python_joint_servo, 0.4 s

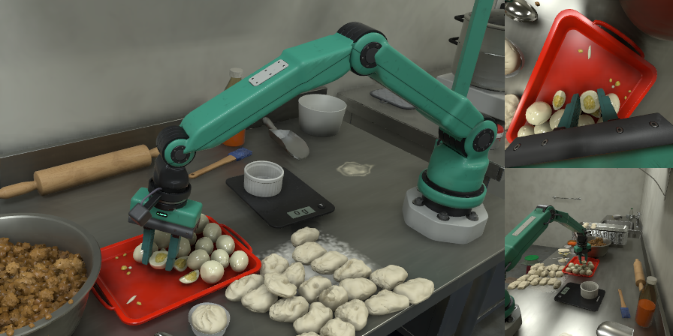R joints -30 53 67 52 -59, 549 311 38, 12 7 -99, 99 -4 12, 32. Camera 325 1003 619, 9 -87 -48, -99 -14 7
arm.servo_j([-0.516, 0.931, 1.161, 0.906, -1.021])
arm.gripper.move(0.032)

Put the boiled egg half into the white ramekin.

arm.servo_j([-0.516, 0.876, 1.139, 0.983, -1.021])
arm.gripper.move(0.031)
